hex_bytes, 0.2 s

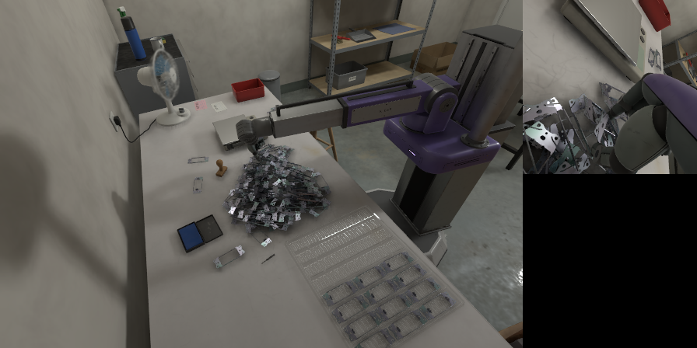R -82 755 944, 25 97 -3, -10 6 99, 13, tips 15 24 122, 16 71 123, 7 32 72, -8 28 66, -17 31 57. Base. Camera 819, -6 68 73, 100 9 0

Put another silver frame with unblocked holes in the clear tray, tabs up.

8097F0700806B04808FEC8008008007FE7F08038008008008027FE7EA800800800800800800
